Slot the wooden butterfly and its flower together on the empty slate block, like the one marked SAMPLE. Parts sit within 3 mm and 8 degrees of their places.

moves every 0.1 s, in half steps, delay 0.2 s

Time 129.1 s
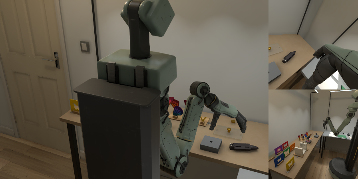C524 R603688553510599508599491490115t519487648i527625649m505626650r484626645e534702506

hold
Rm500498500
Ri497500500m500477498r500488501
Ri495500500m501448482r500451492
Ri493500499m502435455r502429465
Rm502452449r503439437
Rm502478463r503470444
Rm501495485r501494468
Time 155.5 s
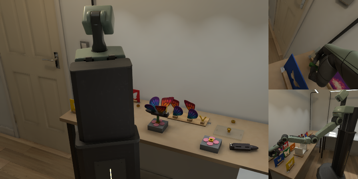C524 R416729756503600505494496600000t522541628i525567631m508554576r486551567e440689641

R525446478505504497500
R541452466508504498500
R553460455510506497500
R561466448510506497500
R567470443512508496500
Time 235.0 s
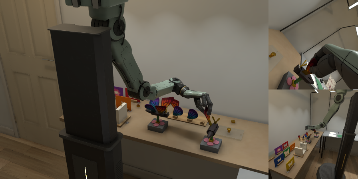C524 R595702616532574441574442467000t518547647i530563650m507564649r486552567e498654593

R502502499
R502504499502500499500
hold
R501504497502498499500
R500504496504498498500
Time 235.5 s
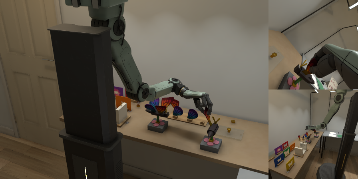C524 R595703616533574442574442467000t518548647i530563650m507564649r486552567e498654592

R500504496
R502506495
R503506496502500499500
R501506497
hold
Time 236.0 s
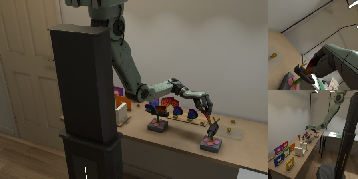C524 R595703615534575444574441467000t518548647i530563650m507564649r486552567e497655590

Rt502524490
hold
hold
R502504499
R504506498499502503500
R505508497497502504500
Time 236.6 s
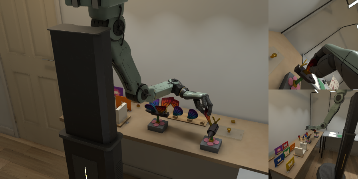C524 R595703615534575444574441467000t517548647i530563650m507564649r486552567e497655590

R505510497496502502500
R505510497
R504510495
R504510495
R503510496
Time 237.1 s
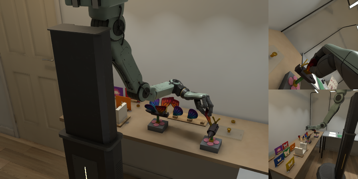C524 R596705615532574442574442467000t517548647i530563650m507564649r486552567e499654592

R503510496
hold
hold
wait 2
R500508496t501512496i499493497m500494497
R500506496t499500500i500499500m500499500
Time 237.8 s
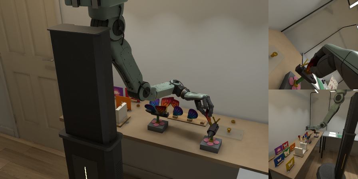C524 R596705615533574442574441467000t517548647i530563650m507564649r486552567e499653593

Rt500499500i500501500m500501500
R501504497
R500500500t501500500i500501500m500501500
R498498501t501500500i500501500m500501500
R498498501t501496500i500506500m500506500r500500501
R498496501t502490500i501514500m500510500r500498505
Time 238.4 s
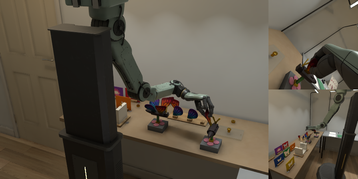C524 R596706614532575442574442467001t517545648i530565650m507566650r486552567e499654592

R496490506i500510499m501508500r500497508
R490482512t501494501i500506500r500497508
R484470517t501499501r500499506
R480460522r500500504
R477458525505490504500r500500503
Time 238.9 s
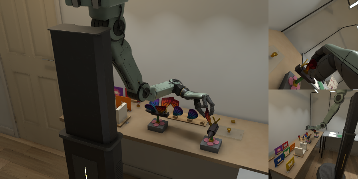C524 R595704616532575442574442467021t519536648i530576650m508575650r486549575e498654592

R475458526509480509500
R474460529516474510500
R474464538521468510500
R472470546523462510500
R468478559529456508500
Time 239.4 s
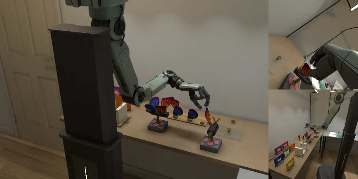C524 R588692625536582455582450474020t519536649i530576650m508575650r486548579e489659584

R465486572533452503500
R461498578533448499500
R462510583531446500500
R463522586526444502500
R469530584521446505500
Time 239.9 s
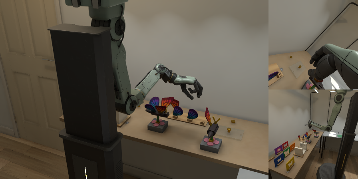C524 R580688643543590492590457498020t520536649i530576650m508575650r486548579e480663573

R475532574514450511500
R477532566509452513500
R483530558507456514500
R487528549505460518500
R491526548503462519500
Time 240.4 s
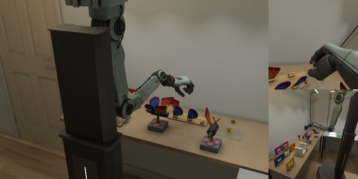C524 R570696667529592527584462538020t520536649i530576650m508575650r486548579e478663568

R491528548502464521500
R492530549500464522500
R493532548500464522500
R494534546499464525500
R494534546498466526500
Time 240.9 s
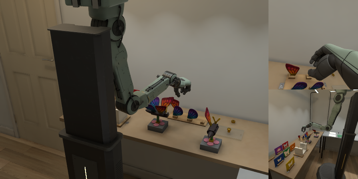C524 R566702680504594534573475563020t520536649i530576650m508575650r486548579e486661575

R496534545498468526500
R496538540498474521500
R497540533499480516500
R495540525500484513500
R497538515499492507500
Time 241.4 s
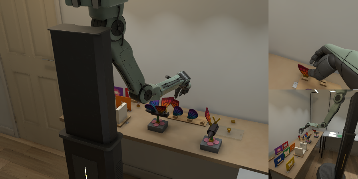C524 R563712693472592528553490584020t520536649i530576650m508575650r486548579e506651591

R496540506499498503500
R496540505
R496536505
R496530505
R496522502
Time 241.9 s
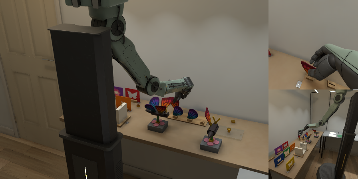C524 R561722696466590526548493587020t520536649i530576650m508575650r486548579e511647597

R501510502
hold
hold
hold
Rt500504500i500496500m500497500
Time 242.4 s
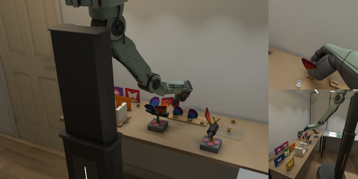C524 R561727697466590526548493587020t520536649i530576650m508575650r486548579e513645599

Rt500505500i500494500m500495500
Rt500505500
Rt500505500i500494500m500495500
Rt500505500i500494500m500495500
Rt500505500i500494500m500495500
Rt500505500i500494500m500495500
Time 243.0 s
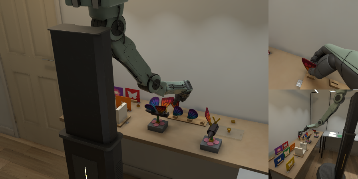C524 R561727697466590526548493587007t520543649i530569650m508569650r486548579e513645599

Rt500505500m500495500
Rt500508497i499495498m500497498r500500499
Rt502519492i498491495m499493495r500500497
Rt503528487i497486493m499489493r500500496
hold
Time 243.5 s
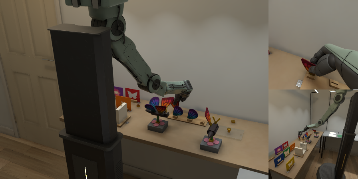C524 R561727697466590526548493587000t520546649i531564651m508565650r486548579e513645599

Rt503526489r500500497
Rr500500497
Rr500500497
Rr500501497
R500492500r500501497
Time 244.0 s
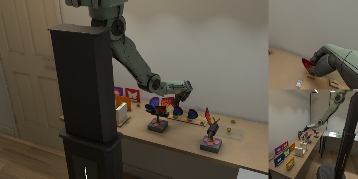C524 R561727697466590526549493587000t520548648i532564650m508564649r486548573e513645599

R500480500
R499472498r500501497
R501466497500502500500
R506462490498508501500
R515460477498518501500r500502499
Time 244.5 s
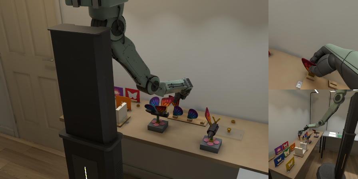C524 R561722697466590526549493587000t520548648i532564650m508565649r486550569e511647597

R522456464500526500500
R527452452500532500500
R533448445500536500500
R537444436501540497500
R545438425501546497500
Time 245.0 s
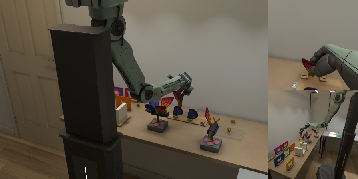C524 R567710688473591533567493574000t520548648i532564650m508565649r486552568e503654588

R549434416504548498500
R551434411504548500500
R553438410505546502500
R553442410506544504500
R554448407507544505500
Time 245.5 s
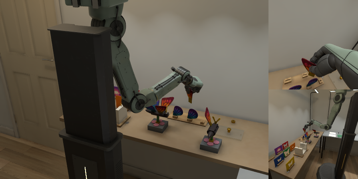C524 R582691664493589545594490534000t520548648i532564650m508565649r486552568e491661574

R555450406508544507500
R558454403508542512500
R560460402508538516500
R562466401506536521500
R565476399504536525500t504526489i495485494
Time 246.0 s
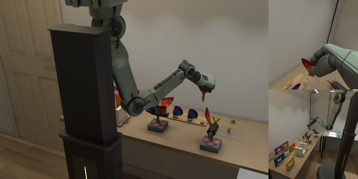C524 R596678640504585552600497497000t520548648i532564650m508565649r486552568e491661569

R568486400502534530500
R570500399500532536500
R568520404498528539500
R563540412495524543500
R548560428492520542500
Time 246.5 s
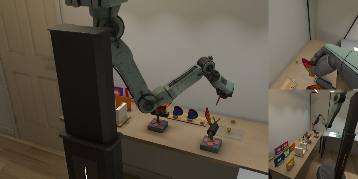C524 R615675611496583555589528464000t520548648i530564650m508564649r486552568e512655568

R533576450491514536500
R510580472492508524500
R491570491495506512500
R481554503496504505500
R480536506
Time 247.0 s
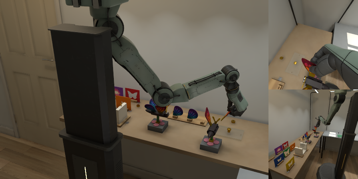C524 R621694598478582552572550452000t520548648i530564650m508564649r486552568e525647566

R488520504
hold
hold
hold
hold
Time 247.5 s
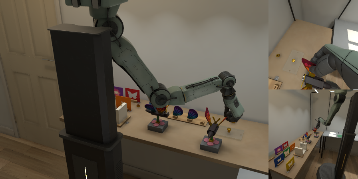C524 R619700599478583552572550451000t520548648i530564650m508564649r486552568e522649566

hold
R496502500502500499500
R493504499503498496500
R495506498503498496500
R496506500
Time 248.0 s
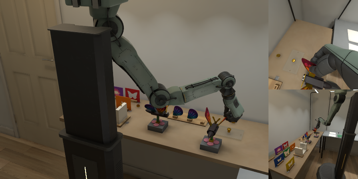C524 R618700599478583552572550452000t520548648i530564650m508564649r486552568e522649566

R496506502
R498506501
R498508501
R498508501
R494504501499500498500
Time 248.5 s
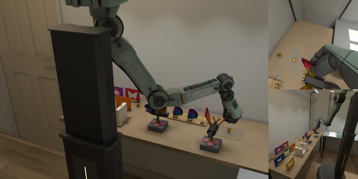C524 R617702599479582553573549453000t520548648i530564650m508564649r486552568e520651566

R488500504497500495500
R488500506496500493500
R488500506496500493500
R488500506497500495500
R488502506497500495500
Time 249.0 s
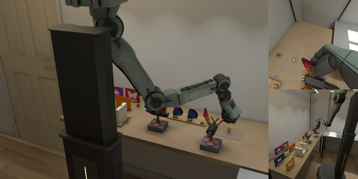C524 R615702600483584551575545451000t520548648i530564650m508564649r486552568e515653566

R488508504
R490514503
R493514504
R493514504
R495510503
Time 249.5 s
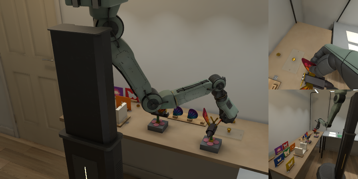C524 R613704601485585550576542451000t520548648i530564650m508564649r486552568e512655566

hold
R496506500
hold
Rt503519492i498489495m499492496
R496504502t501507498i500496499m500497499
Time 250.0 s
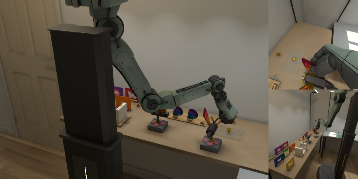C524 R613704601485585550576542451000t520548648i530564650m508565649r486552568e512655566

Rt500499500i500501500m500501500
R498502501
Rt500499500i499501500m500501500
R501498502
Rt500498500i500503500m500503500
Rt500493500i500508500m500507500r500498503
R502496499t500490500i501510500m500510500r500497507
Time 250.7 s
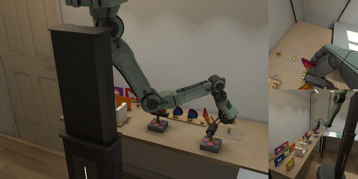C524 R613704601485585550576542451002t520545648i529566651m509567649r486552568e512655566

R504488495t500493500m500507500r500497508
R507478492i501503499r500498508
R512464489
R516452487r500500503
R514446493500498496500r500500502
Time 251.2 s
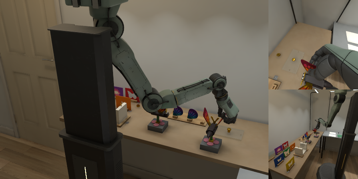C524 R614700600485585550576542451020t520537648i531575650m509576649r486548578e514654566

R507448505503496492500
R488456529507490483500
R469468554509482473500
R450488577509470464500
R437504593509460461500
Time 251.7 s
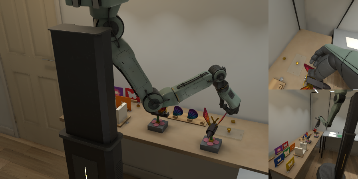C524 R614687605492585552585533459020t520537648i531575649m509576649r486548580e510656566

R429518597506454463500
R429526597503450467500
R429534597501446470500
R430538596499444476500
R430542596497442481500
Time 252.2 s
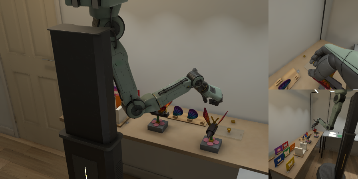C524 R597690628497585553600506496020t520537648i531575649m509576649r486548580e492661565

R432544596494440485500
R434548595495438489500
R437550593495438494500
R438552590496438497500
R442556588497440499500
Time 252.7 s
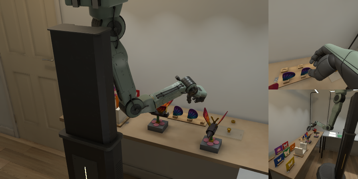C524 R577704656480589541583493555020t520537648i531575649m509576649r486548580e491661570

R448558578498446501500
R455556566501454502500
R470552542503472501500
R484546522502486499500
R489544510
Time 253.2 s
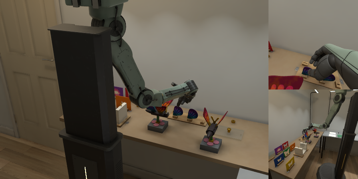C524 R564717674465589528552494585020t520537648i531575649m509576649r486548580e502656580

R493538508
R494536505
R497526504
R500514500
R500504500
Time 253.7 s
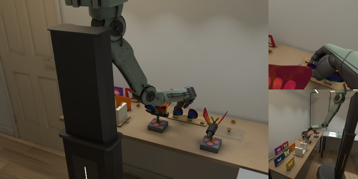C524 R561728676464589527549494587020t520537648i531575649m509576649r486548580e506654584

hold
hold
Rt499503500i500498500m500498500
Rt499504500i500497500m500496500
Ri500497500
Rt500504500i500496500m500496500
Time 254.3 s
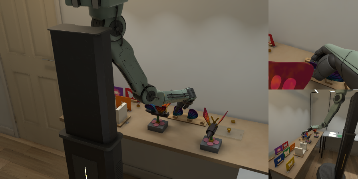C524 R561729676464589527549493587018t520538648i531575650m509575649r486548580e506654584

Rt500504500i500496500m500496500
Rm500496500
Rt500504500i500496500m500496500
Rt500504500i500496500m500496500
Rt500504500i500496500m500496500
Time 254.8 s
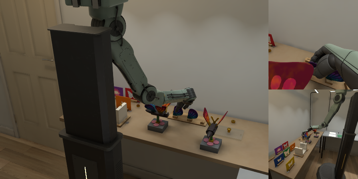C524 R561729676464589527549493587006t519543648i531569650m509569649r486548580e506654584

Rt500504500i500496500m500496500
Rt500499500i500496500m499500500
Rt501509497i499496499m499496498r500500499
Rt502520492i498492496m499492495r500500496
Rt503528488i497489494m499487493
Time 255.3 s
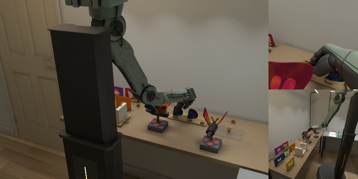C524 R562729676464589527549493587000t519546649i531565650m509566650r486548580e506654584

Rm499488494r500500496
Ri497488495r500500497
Rr500500497
Rr500501497
R500492500r500501497
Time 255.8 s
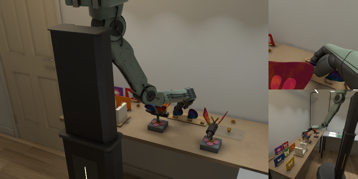C524 R561729676464589527549493587000t519549648i531565649m508565649r486548575e506654584

R500480500
R500472500r500501497
R501468497
R504458494498502501500
R508446485498508501500t503525490r500501498
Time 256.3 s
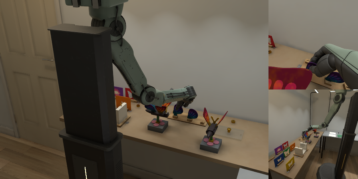C524 R562725676464589527549493587000t519549648i530565649m508565649r486550570e505655583

R514438470497514499500
R517432455495522498500
R518428443493528499500
R521426431493532499500
R525426422492536502500
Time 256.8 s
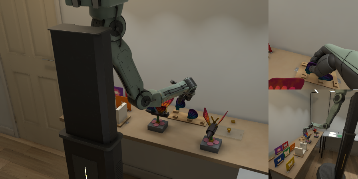C524 R565708668469591529560495580000t519549648i530565649m508565649r486551568e496659575

R527430412491542505500
R528436405492544506500
R529442400493544508500
R532446396494546510500
R536456394496548513500
